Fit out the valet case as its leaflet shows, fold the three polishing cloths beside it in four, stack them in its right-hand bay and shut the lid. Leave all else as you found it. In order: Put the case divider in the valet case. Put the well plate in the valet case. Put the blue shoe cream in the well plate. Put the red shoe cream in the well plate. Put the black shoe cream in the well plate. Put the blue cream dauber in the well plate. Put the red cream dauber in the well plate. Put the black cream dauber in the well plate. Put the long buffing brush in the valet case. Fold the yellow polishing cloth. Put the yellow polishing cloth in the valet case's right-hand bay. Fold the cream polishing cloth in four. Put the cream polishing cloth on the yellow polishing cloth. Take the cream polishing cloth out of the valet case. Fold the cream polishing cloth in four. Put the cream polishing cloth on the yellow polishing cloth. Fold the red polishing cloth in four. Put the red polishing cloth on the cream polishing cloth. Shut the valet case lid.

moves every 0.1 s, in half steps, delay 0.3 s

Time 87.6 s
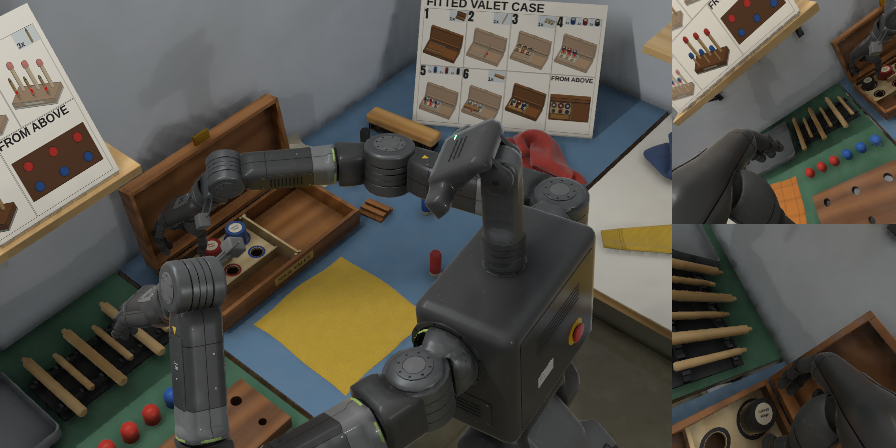C544 R404851599500600501402499517053t515513625i524581626m507581626r490540566l478539559e506805604 L419788488500600500581500442096t515512623i521394624m504394625r487393622l472396602e443801427

R591492536t500501500i500498500m500499500
R590494535t500506499i500496499m500496499r500500499l500500499
R590494535t500501500i500498500m500499500r500500501l501500500
R591494533t500505499i500496499m500496499r500500499l501500500
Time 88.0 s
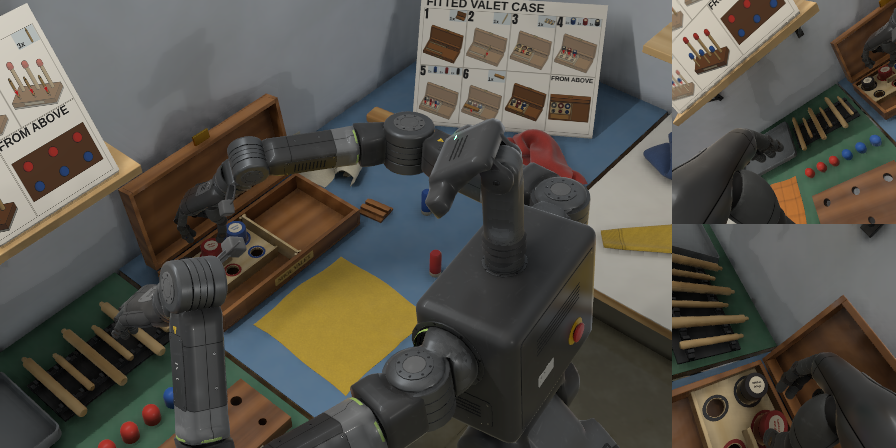C544 R417847604499600502402499517041t515519625i524575626m507575626r490540566l478539559e518804619 L419788488500600500581500442096t515512623i521394624m504394625r487393622l472396602e443801427

R591494533t500499500i500501500m500500501r500500501e581496549
R590496535i500501500m500501500
R590496535
R591496536498498499500
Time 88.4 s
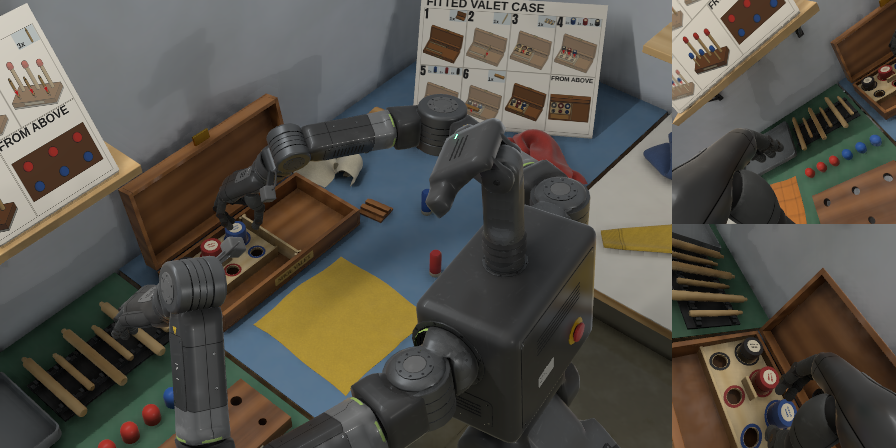C544 R435846611499600502402498517035t515522624i524571625m506572625r490540566l479539559e534805632 L419788488501600500581500442096t515512623i521394624m504394625r487393622l472396602e444801427

R590498535498496499500
R590500535500494497500
R589502532500494497500
R589502532498492499500e595494511
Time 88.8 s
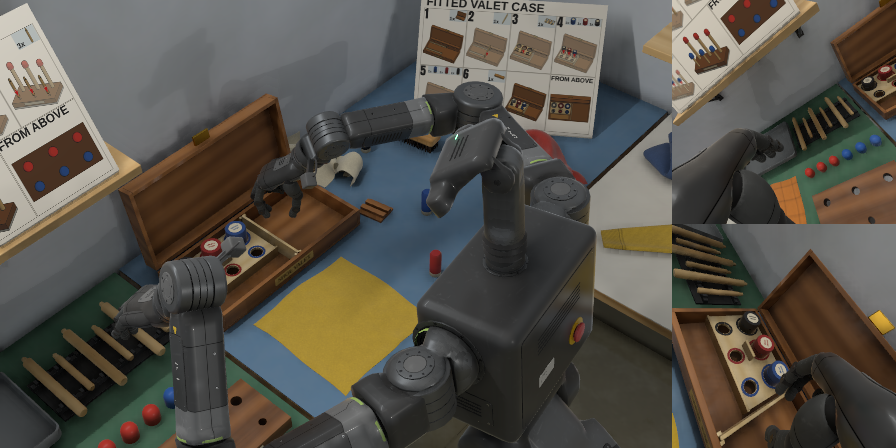C544 R453845618499600502401499517036t515521624i524572625m507573625r490540566l479539559e552805640 L419788488500600500581500442096t515512623i521394624m504394625r487393622l472396602e444801427

R589504532498492499500
R591502533500492500500
R589504532498492499500
R589502532498492499500
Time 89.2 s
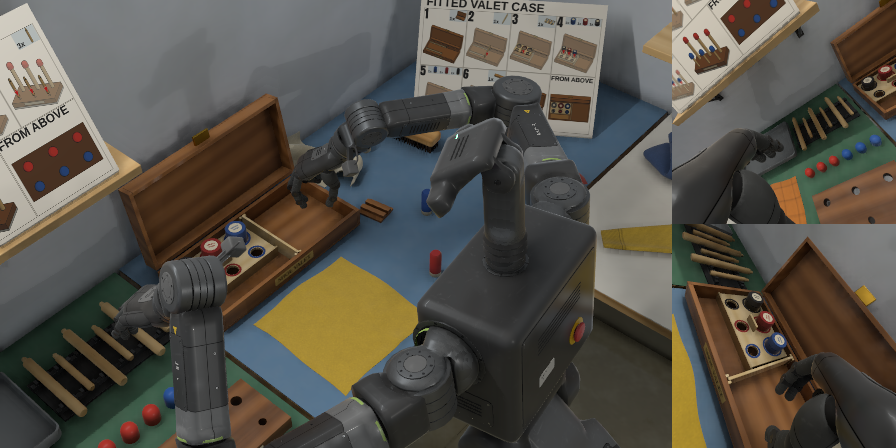C544 R471846625500600501401499513036t515521624i524572625m507573625r490540566l479539559e571805644 L419788488501600500581500442096t515512623i521394624m504394625r487393622l472396602e444801427

R589502532498494499500
R589502532500494500500
R588502534500492500500
R588504534498492499500
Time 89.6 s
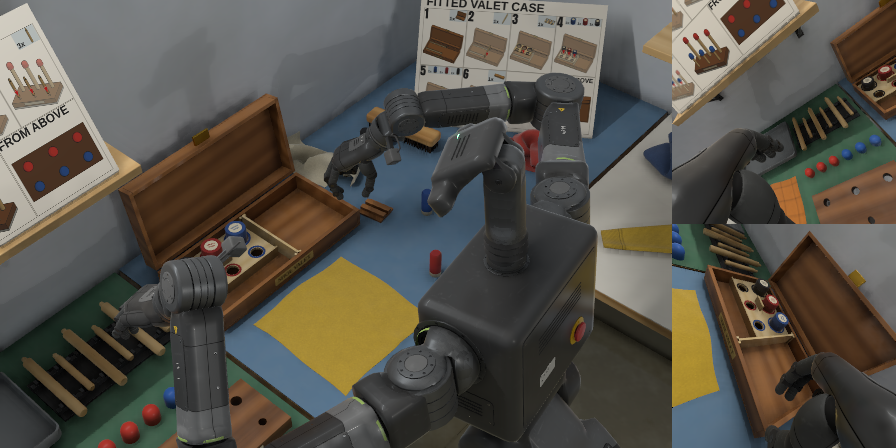C544 R490847632500600501400500507036t515521624i524572625m507573625r490540566l479539559e591804643 L419788488500600500581500442096t515512623i521394624m504394625r487393622l472396602e444801427

R588504531498492499500
R588506531498492499500
R577512528498494499500
R564524525498496499500
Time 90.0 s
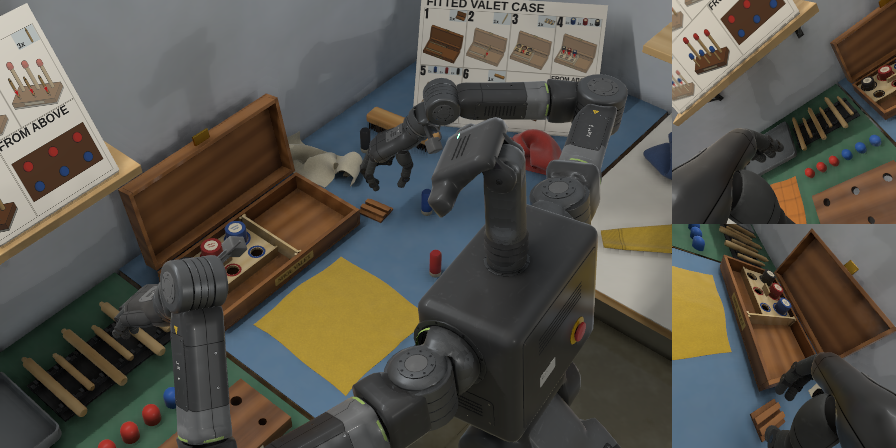C544 R508848639499600501400499502036t515521624i524572625m507573625r490540566l479539559e610802637 L419788488500600500581500442096t515512623i521394624m504394625r487393622l472396602e444801427

R539544515
R519556508500498500500
R506554502
R502540501
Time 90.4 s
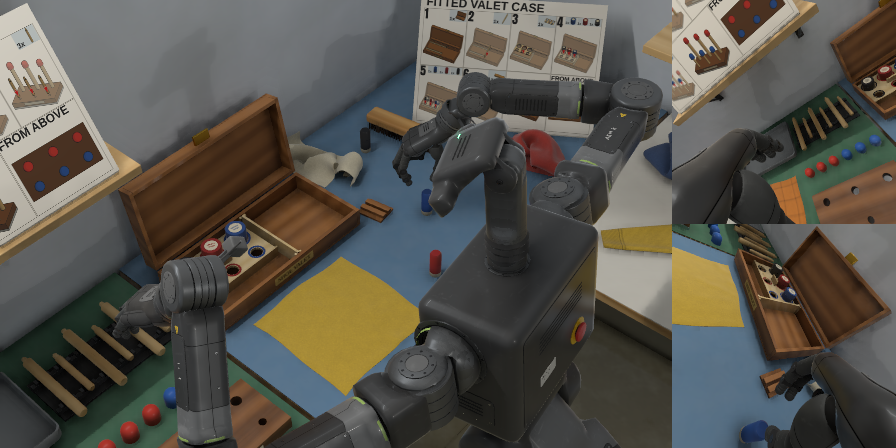C544 R525851645500600500400500497036t515521624i524572625m507573625r490540566l479539559e624800630 L419788488500600500581500442096t515512623i521394624m504394625r487393622l472396602e444801427

R498522499
hold
hold
R500498500
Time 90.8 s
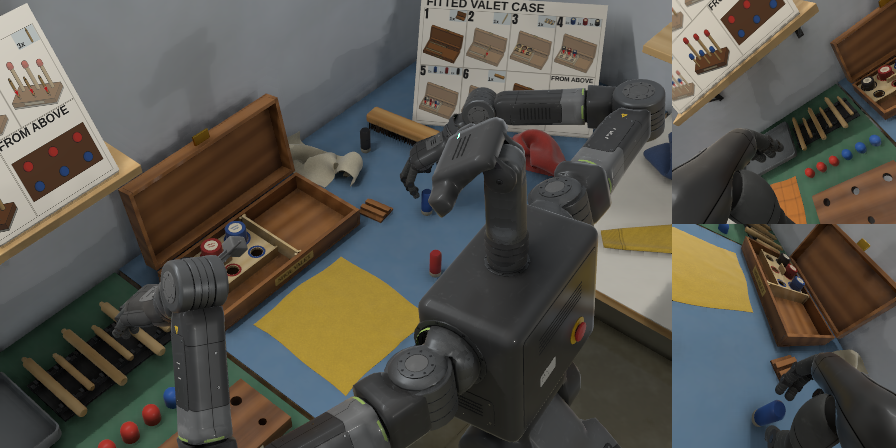C544 R527861646500600500400500496036t515521624i524572625m507573625r490540566l479539559e625800629 L419788488500600500581500442096t515512623i521394624m504394625r487393622l472396602e444801427

hold
Rt500504500i500495500m500495500
hold
Rt500504500i500495500m500495500
Rt500504500i500495500m500495500
Ri500495500m500495500
